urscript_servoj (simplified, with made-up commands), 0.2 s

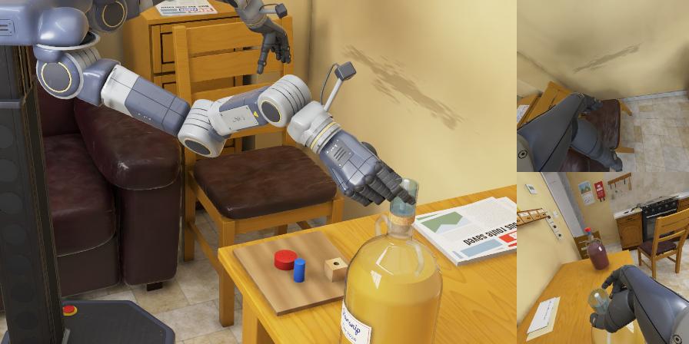R joints 18 75 40 56 -25 -59 46, 679 -602 363, 79 10 -60, 12 -99 0, 33, tips 15 14 124, 15 80 125, 7 43 74, -10 40 63, -21 39 59. L joints 43 96 -82 100 62 -103 103, 520 235 271, 3 -5 -100, -63 -77 2, 96, tips 15 12 123, 21 -106 124, 4 -106 125, -13 -107 122, -28 -104 102. Torso joints 549. Base. Camera 398 -1660 950, 4 88 -47, 100 -3 2
right: servoj([0.3224, 1.3008, 0.7002, 0.9856, -0.4285, -1.0336, 0.7954])
right: rq_move(168)
right: set_thumb([0.015, 0.014, 0.124])
right: set_index([0.015, 0.080, 0.125])
right: set_middle([0.007, 0.043, 0.074])
right: set_ring([-0.010, 0.040, 0.063])
right: set_little([-0.021, 0.039, 0.059])
left: servoj([0.7578, 1.6842, -1.4391, 1.7481, 1.0773, -1.8025, 1.7996])
left: rq_move(0)
left: set_thumb([0.015, 0.012, 0.123])
left: set_index([0.021, -0.106, 0.124])
left: set_middle([0.004, -0.106, 0.125])
left: set_ring([-0.013, -0.107, 0.122])
left: set_little([-0.028, -0.104, 0.102])
set_torso([0.549])
set_base([0.000, 0.000, 0.0000])

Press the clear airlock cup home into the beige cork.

right: servoj([0.3178, 1.3361, 0.7179, 0.9757, -0.4567, -1.0461, 0.7894])
right: rq_move(166)
right: set_thumb([0.015, 0.013, 0.124])
right: set_middle([0.007, 0.044, 0.074])
right: set_ring([-0.010, 0.040, 0.064])
set_base([0.000, 0.000, 0.0002])
